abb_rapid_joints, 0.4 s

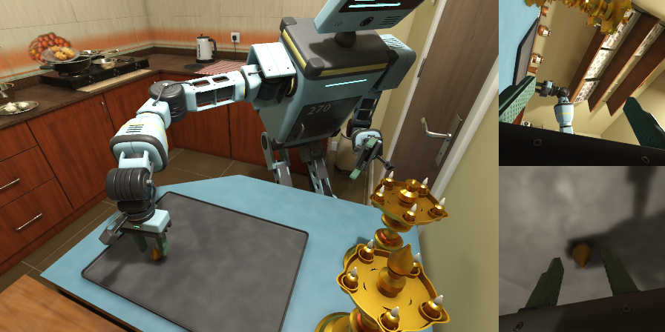R joints 84 89 -69 70 -85 77 15, 376 -708 46, 0 1 -100, -57 -82 -1, 48. L joints 10 11 -32 130 -102 24 -155, 348 -37 122, 53 -82 21, 2 26 96, 110. Torso joints 382. Base. Camera 858 -633 578, -77 31 -56, 38 93 -1
T_ROB_R: MoveAbsJ [84.4,88.9,-69.4,70.3,-85.1,76.9,15.1], vmax, fine, tool0;
T_ROB_R: g_MoveTo 48.1;
T_ROB_L: MoveAbsJ [9.6,10.8,-32.0,129.6,-101.5,23.5,-154.6], vmax, fine, tool0;
T_ROB_L: g_MoveTo 110.0;
Set_torso [382.0];
Set_base [0.0,0.0,0.0];

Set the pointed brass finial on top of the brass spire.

T_ROB_R: MoveAbsJ [81.5,87.3,-71.1,68.5,-83.9,72.5,14.2], vmax, fine, tool0;
Set_base [-0.1,0.0,0.0];
